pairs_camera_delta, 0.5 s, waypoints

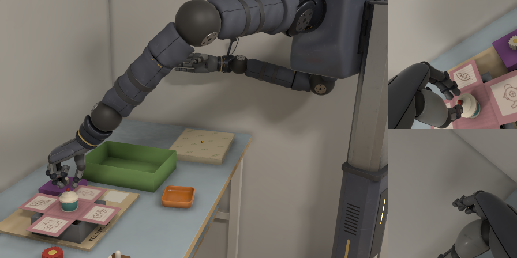R -40 -254 1709, -74 15 -65, -67 -23 71, 96, tips 15 -12 123, 21 106 124, 4 106 125, -13 107 122, -28 104 102. L -317 136 1171, -7 94 34, 99 10 -9, 14, tips 15 -32 124, 24 -61 125, 6 -61 125, -10 -40 66, -21 -39 59. Base. Camera 659, 2 -94 -34

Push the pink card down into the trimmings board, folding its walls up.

R: position x=+0 y=+0 z=+0 | L: position x=-2 y=+27 z=+10 rotation rx=-0.1 ry=-0.1 rz=+0.0 grip=-1 thumb thumb_x=+0 thumb_y=-1 thumb_z=+1 index index_x=+0 index_y=+0 index_z=+1 middle middle_x=+1 middle_y=+0 middle_z=+1 ring ring_x=-1 ring_y=+0 ring_z=+1 little little_x=+0 little_y=+0 little_z=+0 | base forward=+0 left=+0 turn_left=+0.0
